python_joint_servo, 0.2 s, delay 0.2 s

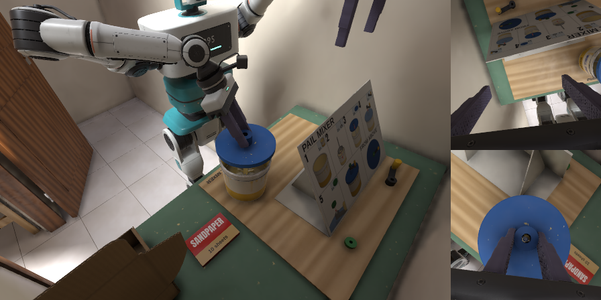R joints 135 43 -125 117 -74 54 30, 473 -129 234, 34 25 -91, 59 -81 0, 39. L joints 138 12 -134 43 -38 107 -161, 536 211 433, 0 0 -100, 0 -100 0, 128. Torso joints 398. Camera 831 -446 657, -59 41 -70, 62 78 -7
right.servo_j([2.356, 0.749, -2.176, 2.044, -1.300, 0.939, 0.530])
right.gripper.move(0.039)
left.servo_j([2.407, 0.214, -2.344, 0.746, -0.665, 1.866, -2.802])
left.gripper.move(0.128)
torso.move(0.398)

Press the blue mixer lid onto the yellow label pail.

right.servo_j([2.310, 0.745, -2.207, 2.070, -1.379, 0.885, 0.578])
right.gripper.move(0.029)
